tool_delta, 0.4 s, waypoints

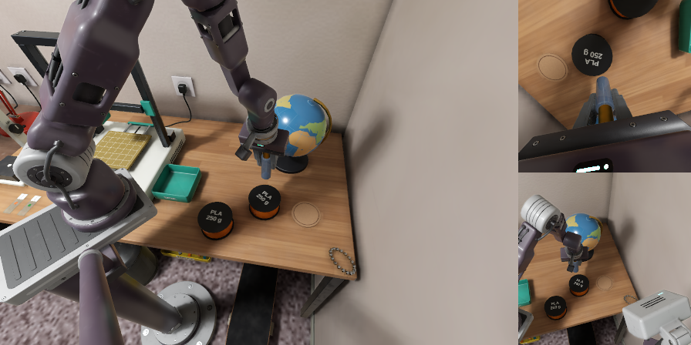R 23 481 447, 9 96 26, -95 0 32, 29. Camera 1383, 0 76 65, 100 0 0

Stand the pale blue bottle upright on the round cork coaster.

R530381502498500492492
